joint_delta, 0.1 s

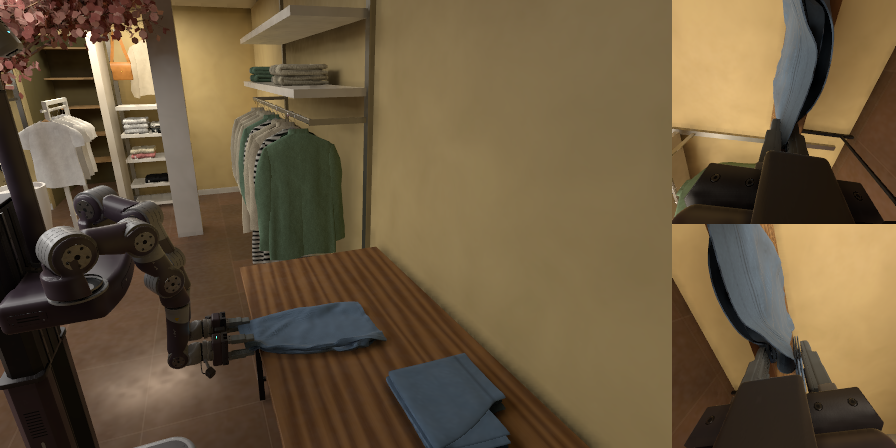R joints -31 96 51 40 33 -92 -86, 467 -85 27, 100 -3 -6, 6 -1 100, 46. L joints -30 104 43 39 28 -91 -87, 474 74 6, 100 -3 -7, -7 0 -100, 12. Torso joints 862. Base. Camera 370 -1205 877, 32 88 -36, 94 -34 -1

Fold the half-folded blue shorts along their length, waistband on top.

L502500500500498500500497 B500500500
